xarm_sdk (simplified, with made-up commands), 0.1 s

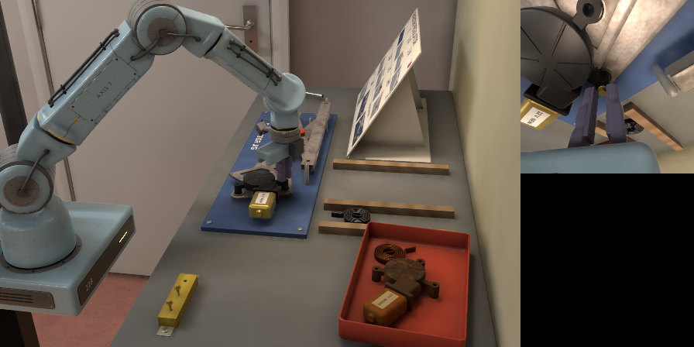R 540 285 54, 0 0 -100, 51 86 0, 12. Base. Camera 769 -1006 727, -19 87 -46, 98 20 -4
arm.set_servo_cartesian([540.4, 285.0, 54.5, 179.8, -0.1, 149.0])
arm.set_gripper_position(141)
base.move(0.0, 0.0, 0.0)

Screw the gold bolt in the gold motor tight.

arm.set_servo_cartesian([538.3, 285.6, 54.5, 179.8, -0.1, 178.0])
